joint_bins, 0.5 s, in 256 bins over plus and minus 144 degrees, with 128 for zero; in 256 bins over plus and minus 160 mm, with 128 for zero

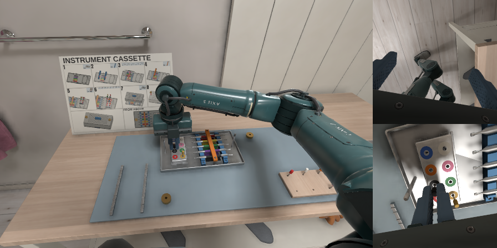R joints 73 31 -77 91 -105 95 72, 492 -130 881, 0 -1 -100, -24 -97 1, 8. L joints 114 101 -102 127 -87 102 -101, 287 423 982, 0 1 -100, 79 -62 0, 110. Torso joints 373. Base. Camera 109 -30 1310, 71 -27 -65, -35 -94 0

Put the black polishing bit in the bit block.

128 128 128 128 128 128 128 53 128 128 128 128 128 128 128 255 128 128 128 128
